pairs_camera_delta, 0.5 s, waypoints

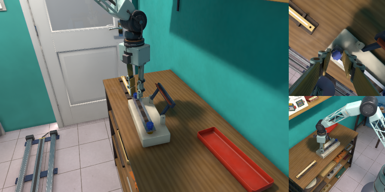R -40 -20 1006, 1 86 52, 75 33 -57, 37. Camera 613, -2 -85 -52

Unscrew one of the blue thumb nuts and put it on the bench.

position x=+0 y=+0 z=+0 grip=-37
